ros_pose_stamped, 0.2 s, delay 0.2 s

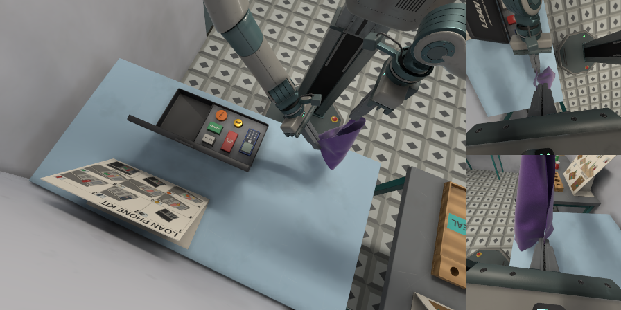R 520 -9 166, 11 73 -67, 99 -15 0, 2. L 494 14 362, 0 0 -100, -100 8 0, 2. Base. Camera 905 -177 903, -30 -10 -95, -41 91 3
right_pose: {position: {x: 0.5196, y: -0.0092, z: 0.1658}, orientation: {x: -0.695, y: -0.593, z: -0.307, w: 0.266}}
right_gripper: {position: 0.0019}
left_pose: {position: {x: 0.4936, y: 0.0143, z: 0.3616}, orientation: {x: -0.677, y: 0.736, z: -0.001, w: 0.000}}
left_gripper: {position: 0.0017}
base: {forward: 0.0000, left: 0.0000, turn_left: 0.000}

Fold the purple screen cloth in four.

right_pose: {position: {x: 0.5196, y: -0.0078, z: 0.1657}, orientation: {x: -0.676, y: -0.607, z: -0.308, w: 0.283}}
right_gripper: {position: 0.0000}
left_pose: {position: {x: 0.4936, y: 0.0143, z: 0.3617}, orientation: {x: -0.678, y: 0.735, z: -0.001, w: 0.001}}
left_gripper: {position: 0.0000}
base: {forward: 0.0001, left: -0.0002, turn_left: 0.000}
